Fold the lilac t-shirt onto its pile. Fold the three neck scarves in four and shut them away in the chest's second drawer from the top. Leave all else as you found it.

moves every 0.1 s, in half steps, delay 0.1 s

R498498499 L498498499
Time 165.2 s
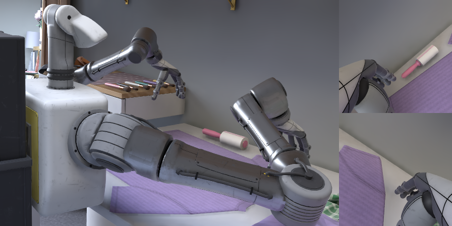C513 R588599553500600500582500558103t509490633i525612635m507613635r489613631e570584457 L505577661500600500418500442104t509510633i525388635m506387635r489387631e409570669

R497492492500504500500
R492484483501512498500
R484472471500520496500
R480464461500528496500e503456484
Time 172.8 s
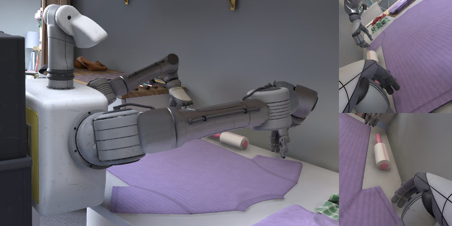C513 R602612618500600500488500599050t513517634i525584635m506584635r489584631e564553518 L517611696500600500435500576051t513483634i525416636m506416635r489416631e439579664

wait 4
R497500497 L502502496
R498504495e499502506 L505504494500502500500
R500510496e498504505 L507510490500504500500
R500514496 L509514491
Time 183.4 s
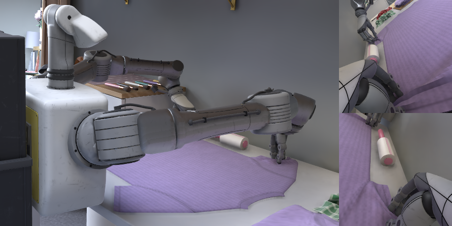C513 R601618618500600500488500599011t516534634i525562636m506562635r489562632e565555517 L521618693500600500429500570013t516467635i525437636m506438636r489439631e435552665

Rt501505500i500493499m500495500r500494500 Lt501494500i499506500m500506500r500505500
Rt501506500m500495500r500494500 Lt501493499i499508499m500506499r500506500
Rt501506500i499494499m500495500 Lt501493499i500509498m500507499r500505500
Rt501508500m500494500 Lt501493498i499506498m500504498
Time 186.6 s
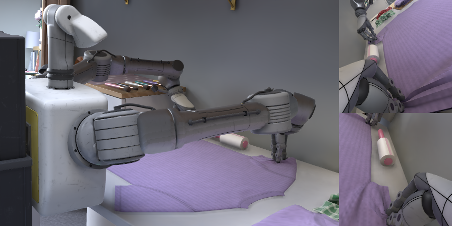C513 R601618618500600500488500599000t517540636i525553635m508555636r489552632e565555517 L521618693500600500429500570000t517460635i526445636m502446636r489451631e435552665

R493460497502498496500t507546475 L495480496503500497500t506458477
R488446492504498495500t507546475 L494470495506500496500t506458477
R486444487504498495500t507546475 L491466490t506459477e488476497
R483448484502498496500t507546475 L490468489503498497500t506459477
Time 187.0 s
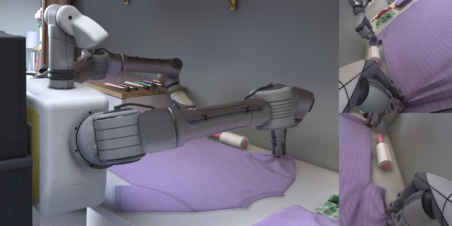C513 R600611618502600501487499599000t517540636i525553635m508554636r489552632e566551514 L520615693502600502429499570000t517458634i526445636m502447635r489451631e432550666

R479454482502498496500t507546475 L490470489504498495500t506459477
R476454481503498497500t507546475e501464472 L485472489504500495500t506459477
R471456476503498497500t507546475 L482474486505500498500t506459477
R468456475502498496500t507546475 L479476482505498498500t506459477
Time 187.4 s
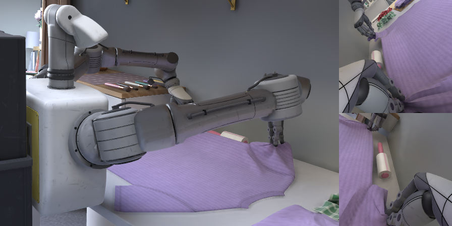C513 R596601615506600503486498599000t517540636i525553635m508555636r489552632e567542507 L518608691504600505428499570000t517458634i526445636m502447635r489451631e425545666

R466460472502500496500t507546475 L479476482503498497500t506459477
R462466468503500497500t507546475 L478478481503500497500t506459477
R460468467503498497500t507546475 L477480479503500497500t506459477
R458470466503498497500t507546475 L477482479504500495500t506459477
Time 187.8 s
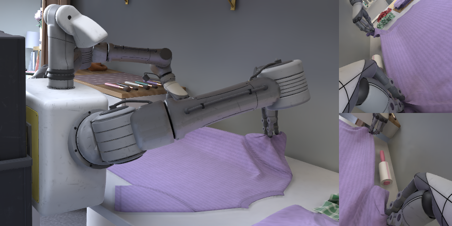C513 R588592609509599505485496599000t517540636i525553635m508555636r489552632e567534497 L514604688506599509428498569000t517458634i526445636m502447635r489451630e417541666

R455474464502498496500t507546475e494468460 L475484478504500495500t506459477
R454480462502498496500t507546475e493468462 L473486477503498497500t506459477
R452482461502498496500t507546475e494474460 L473486477505498498500t506459477
R452488461502498496500t507546475e494480460 L473490477505500498500t506459477
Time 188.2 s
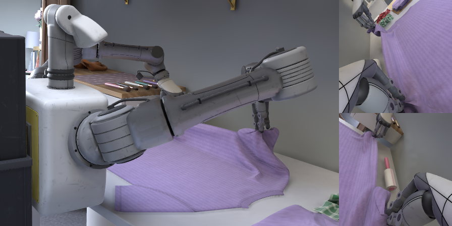C513 R577586601513599508484494599000t517540635i525553635m508555636r489552632e565524485 L507600683509599513427498568000t517458634i526445636m502447635r489451630e405537665

R452492461503498497500t507546475e495484463 L473494477503500497500t506459477
R466496472t507546475 L481496483t506459477
R488498488t507546475 L492496492t506459477
Rt507546475 Lt506459477
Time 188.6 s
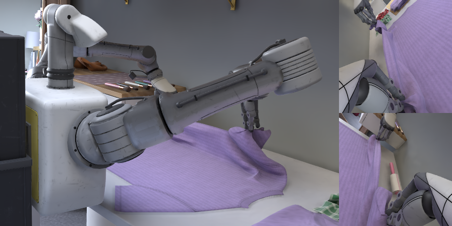C513 R569585595515598510483493598000t517541635i525553635m508555636r489552632e564522478 L503599679511598515427497568000t517458634i526445636m502447635r489451630e400536664

Rt507546475 Lt506459477
Rt507546475 Lt506459477
Rt507546475 Lt506459477
R500496496t507546475 Lt506459477
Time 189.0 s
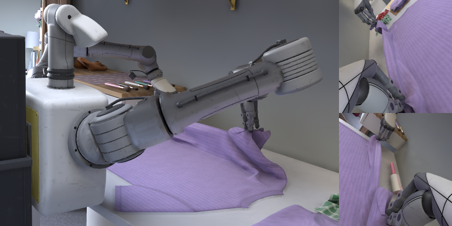C513 R569585595514598510483493598000t517541635i525553635m508555636r489552632e564522478 L503599680510598515427497568000t517458634i526445636m502447635r489451630e400536664

R501496492t507546475 L497496497t506459477
R502496490t507546475 L497494497t506459477
Rt507546475 Lt506459477
Rt507546475 Lt506459477
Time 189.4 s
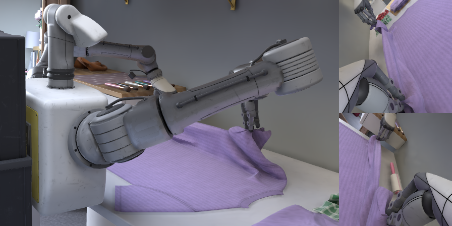C513 R570585594514598510483493598000t517541635i525553635m508555636r489552632e564522477 L503599679510598515427498568000t517458634i526445636m502447635r489451630e399536664

Rt507546475 Lt506459477
Rt507546475 Lt506459477
Rt507546475 Lt506459477
Rt507546475 Lt506459477
Rt507546475 Lt506459477
Rt507546475 Lt506459477
Rt507546475 Lt506459477
R488498488501498498500t507546475 L492498492503500499500t506459477
R468500473502498496500t507546475 L481498483503500497500t506459477
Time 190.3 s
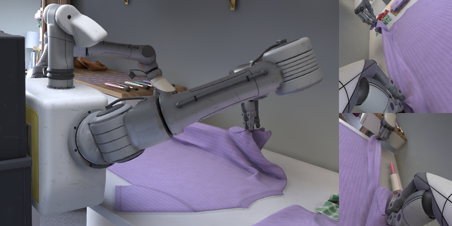C513 R570585594514599510483493598000t517541635i525553635m508555636r489552632e564522477 L503599679510598515427498568000t517458634i526445636m502447635r489451630e399536664

R454502462502498496500t507546475 L471498476503500497500t506459477
R450504460502498496500t507546475 L472500474505498498500t506459477
R452512461503498497500t507546475e497500468 L473504477505498498500t506459477
R454518462503498497500t507546475 L475506478504500495500t506459477
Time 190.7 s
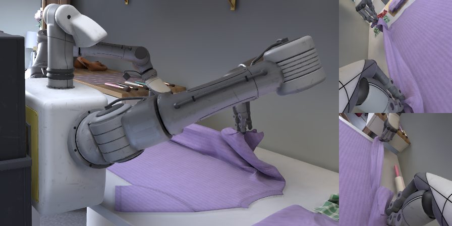C513 R561585587517598511481492598000t517541635i525553635m508555636r489552632e563521471 L498599675512598518426497567000t517458634i526445636m502447635r489451630e392535663

R455520463502498496500t507546475 L475508478504500495500t506459477
R456524465502498496500t506546475 L474510480503500497500t506459477
R460528467502498496500t506546475 L476512481503500497500t506459477
R463532470502498496500t506545475 L479516482505498498500t506459478
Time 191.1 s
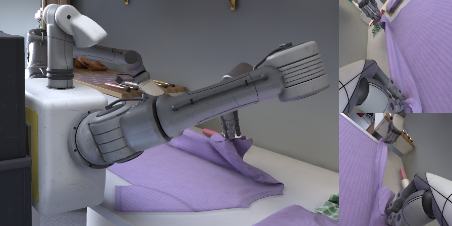C513 R551590580521597513480491598000t517541635i525553635m508555636r489552632e564523464 L492601671515597521426497567000t517458634i526445636m502447635r489451630e384536661

R466534472503498497500t506545475 L481518483505498498500t506459478
R469536475503498497500t506546475 L481518483503500497500t506459478
R473540477502498496500t506546475 L482520486503500497500t505460478i492526487
R477542479502498496500t506545475 L485522489506498496500t505460478
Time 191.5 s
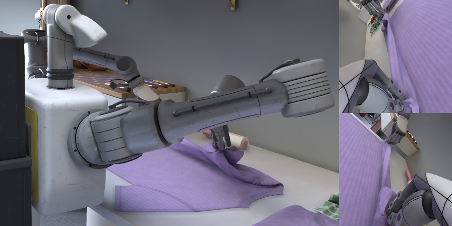C513 R544597574523596516478489597000t517541635i525553635m508555636r489552632e566531460 L488605668517595525425496566000t517458634i526445636m502447635r489451630e379536659

R479542482503498497500t506545475e510538498 L489522491t506460478
R482544486504498495500t506546475e508524506 L491522491503500497500t506460478e495500498
R487548490t506545475e508518512 L492524492506500496500t506460478e498498499
R491548491502498496500t506545475e510532511 L494526493506500496500t506460478
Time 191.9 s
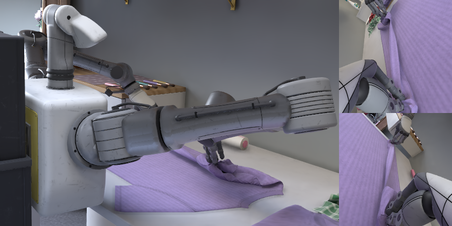C513 R540607571526595518477488597000t517541635i525553635m508554636r489552632e569539460 L486611666519594528425495566000t517458634i526445636m502447635r489451630e376537658

R494536493502498496500t506545475e508532506 L495520496t506460478
R498516495t506545475 Lt506460478
R499504497t506545475 Lt506460478
Rt506545475 Lt505460478
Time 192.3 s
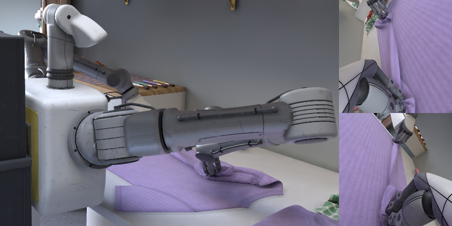C513 R539614570528594519476487596000t517541635i525553635m508554636r489552632e570544461 L485615665520593530425495565000t517457634i526445636m502447635r489451630e376537658

Rt506545475 Lt505460478
Rt506545475 Lt505460478
R504494500t506545475 L502496501501500498500t505460478
R509484504t506545475 L504490502t505460478
R516472509501498498500t506545475 L506484505502502496500t505460478
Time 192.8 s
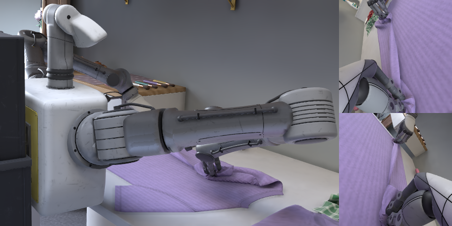C513 R539614570528594519476487596000t517541635i526553635m508554636r489552632e570544461 L485614666521593530425495566000t517457634i526445636m502447635r489451630e375537658

R522462514t506545475 L511476509502504495500t505460478
R526458516502498496500t506545475 L513472510502504495500t505460478
R528456517t506545475 L513470510t505460478
R528454517501498498500t506545475 L513470510503504497500t505460478
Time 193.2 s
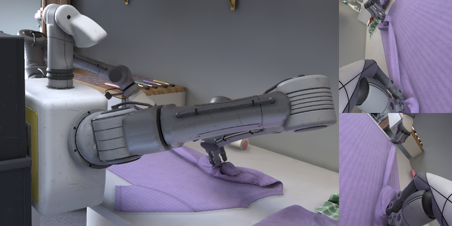C513 R543607573529593520474487596000t517541635i526553635m508554636r489552632e568537461 L488610668524592531426497567000t517457634i526445636m502447635r489451630e376537658

R527454518501498498500t506545475 L514470508504504495500t505460478
R529458519502498496500t506545475 L515472511503504493500t505460478
R534466522502496495500t506545475e488468517 L517478512503504493500t505460478
R538472523502496495500t506545475 L520482513505504494500t505460478
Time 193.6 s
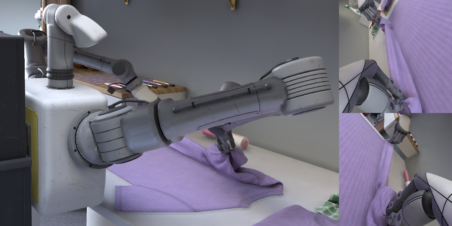C513 R550598578530593521473487595000t517541635i526553635m508554636r489552632e566529462 L491604670528590532428498569000t517457634i526445636m502447635r489451630e377536658

R540472524502498495500t506545475 L521486516506504492500t505460478
R538476523502498495500t506545475 L521490518507504490500t505460478
R532480521502496495500t506545475 L522492519507504490500t505460478
R516498509502496490500t506545475 L518498513509504491500t505460478
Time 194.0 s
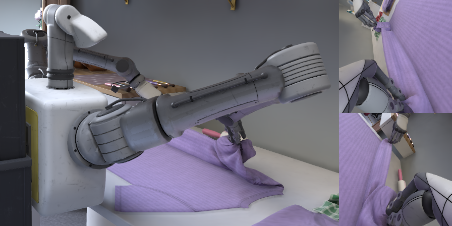C513 R559592584533591523470487594000t517541635i526553635m508554636r489552632e564523465 L496601674535587534430500571000t517457634i526445636m502447635r489451630e379537659

R491524491503494488500t506545475 L505506502509504489500t505460478
R475540478506494487500t506545475 L494514495511504485500t505460478
R470542474507494485500t506545475 L487520490512504483500t505460478
R469544475504492486500t506545475 L485524489511504485500t505460478
